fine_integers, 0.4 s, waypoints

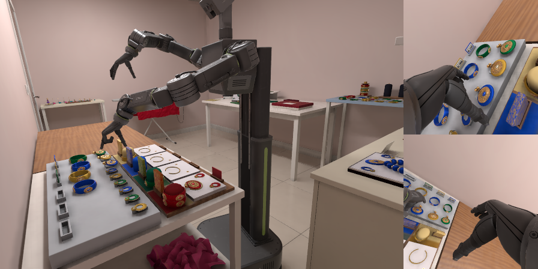R 531 -166 375, 0 0 -100, 100 0 0, 81, tips 13 -10 103, 18 89 104, 3 90 105, -11 90 102, -24 88 86. L 616 26 88, -1 0 -100, -98 18 1, 60, tips 13 10 103, 13 -89 104, 5 -36 63, -9 -33 57, -18 -32 53. Base. Camera 554 1036 378, -31 -91 -27, -94 34 -5
53059,-16607,37478,-22219,-22188,19,8060,1253,-1035,10329,1775,8899,10427,330,8962,10528,-1055,8990,10218,-2367,8784,8576,61592,2609,8826,20073,-24001,-112,6031,1304,1046,10328,1257,-8866,10392,471,-3624,6302,-860,-3347,5700,-1765,-3247,5271,0,0,0

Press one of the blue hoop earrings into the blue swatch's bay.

53076,-16623,37462,-22207,-22180,13,8060,1252,-1034,10329,1776,8897,10428,330,8961,10529,-1056,8989,10218,-2367,8783,8577,61899,4448,7975,18840,-25021,-31,4369,1209,-149,9857,1257,-7636,9935,468,-3610,6268,-863,-3354,5543,-1765,-3247,4971,-15,18,1
